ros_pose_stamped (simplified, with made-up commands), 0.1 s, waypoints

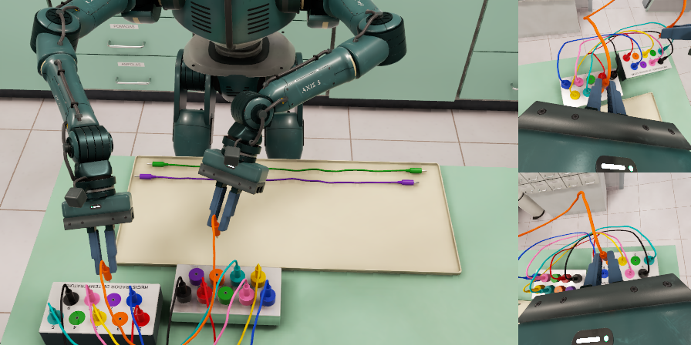R 749 -165 197, 65 14 -75, 19 -98 -1, 12. L 653 19 208, 61 -26 -75, -40 -92 0, 12. Base. Camera 1361 128 1114, -68 -3 -74, -5 100 0
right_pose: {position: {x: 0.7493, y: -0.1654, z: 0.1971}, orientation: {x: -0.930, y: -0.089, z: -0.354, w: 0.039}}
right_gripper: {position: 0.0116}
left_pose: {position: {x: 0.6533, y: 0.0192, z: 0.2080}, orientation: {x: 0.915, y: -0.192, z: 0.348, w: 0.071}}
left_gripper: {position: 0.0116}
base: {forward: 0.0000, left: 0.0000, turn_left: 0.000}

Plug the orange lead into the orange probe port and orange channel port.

right_pose: {position: {x: 0.7494, y: -0.1645, z: 0.1980}, orientation: {x: -0.930, y: -0.091, z: -0.353, w: 0.039}}
right_gripper: {position: 0.0000}
left_pose: {position: {x: 0.6541, y: 0.0206, z: 0.2071}, orientation: {x: 0.915, y: -0.192, z: 0.348, w: 0.071}}
left_gripper: {position: 0.0000}
base: {forward: 0.0002, left: -0.0001, turn_left: 0.000}
